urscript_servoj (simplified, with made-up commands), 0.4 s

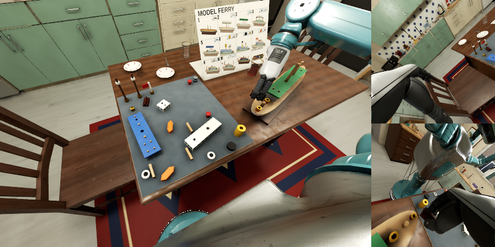R joints 117 81 -97 94 130 -102 -98, 406 -409 134, -1 1 -100, -45 89 2, 19, tips 16 31 124, 24 65 125, 7 65 125. L joints 141 73 -64 107 97 -113 36, 417 380 400, 0 0 -100, -100 0 0, 96, tips 15 12 123, 21 -106 124, 4 -106 125. Torso joints 159. Base. Head -26 54. Camera 202 -31 440, 52 -25 -81, -43 -90 0
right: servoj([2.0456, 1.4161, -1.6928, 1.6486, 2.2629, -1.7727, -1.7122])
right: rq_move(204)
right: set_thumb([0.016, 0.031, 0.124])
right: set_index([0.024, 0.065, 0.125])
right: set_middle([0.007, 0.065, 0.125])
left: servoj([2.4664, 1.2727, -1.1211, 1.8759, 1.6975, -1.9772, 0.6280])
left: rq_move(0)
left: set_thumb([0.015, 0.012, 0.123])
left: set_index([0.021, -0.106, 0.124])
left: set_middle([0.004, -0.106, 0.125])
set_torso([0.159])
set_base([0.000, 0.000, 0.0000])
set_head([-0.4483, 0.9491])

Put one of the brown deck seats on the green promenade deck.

right: servoj([2.0076, 1.4100, -1.6539, 1.2883, 2.1894, -1.9295, -1.9059])
right: rq_move(243)
right: set_thumb([0.017, 0.045, 0.120])
right: set_index([0.023, 0.059, 0.124])
right: set_middle([0.006, 0.057, 0.122])
set_base([0.000, 0.000, -0.0002])
set_head([-0.4461, 0.9496])
